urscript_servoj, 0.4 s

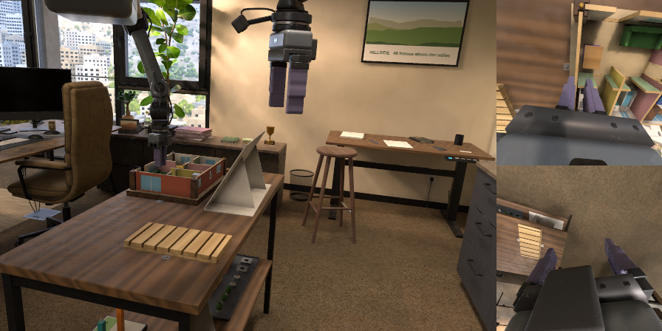R joints -33 127 9 125 -49 9 143, 367 -388 480, 0 0 -100, 0 -100 0, 94. L joints 4 78 -74 100 -21 -21 61, 150 468 149, 0 0 -100, 55 84 0, 19. Torso joints 766. Base. Camera 143 -1060 544, 23 94 -25, 97 -22 5
servoj([-0.5837, 2.2126, 0.1583, 2.1852, -0.8569, 0.1560, 2.4889]) # right
rq_move(0) # right
servoj([0.0673, 1.3545, -1.2893, 1.7370, -0.3661, -0.3728, 1.0659]) # left
rq_move(202) # left
set_torso([0.766])
set_base([0.000, 0.000, 0.0000])

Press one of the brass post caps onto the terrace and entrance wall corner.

servoj([0.1009, 1.3860, -1.3091, 1.7034, -0.3747, -0.3085, 0.6414]) # left
set_base([0.000, 0.000, -0.0001])
